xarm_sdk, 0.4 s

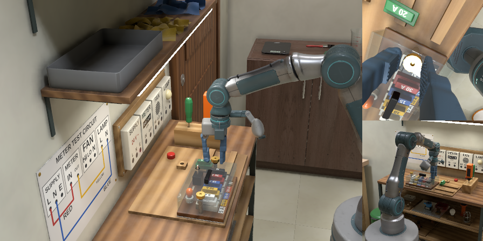R 525 -203 103, 0 1 -100, -98 19 0, 34. Base. Camera 740 1211 984, -5 -89 -45, -100 8 -4
arm.set_servo_cartesian([525.4, -202.7, 102.8, 180.0, 0.4, -100.9])
arm.set_gripper_position(322)
base.move(0.0, 0.0, 0.0)

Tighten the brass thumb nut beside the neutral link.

arm.set_servo_cartesian([526.6, -203.7, 102.4, 179.8, -0.1, -97.2])
